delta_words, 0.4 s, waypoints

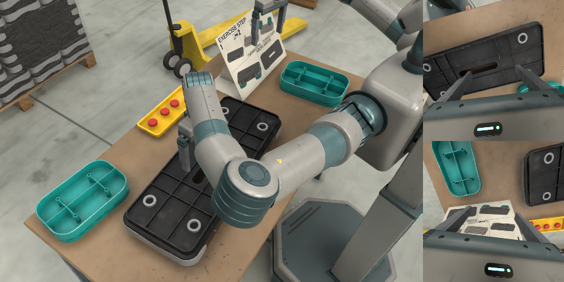R 214 775 1229, 0 100 0, -78 0 -63, 128. L -37 818 667, 0 100 0, -63 0 -78, 128. Base. Camera 1064, -1 75 66, 100 1 0

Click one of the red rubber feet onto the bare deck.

R right 0 tipaway 0 L left 44 down 46 away 35 tipaway 6 cw 2 tipright 4 B500500500
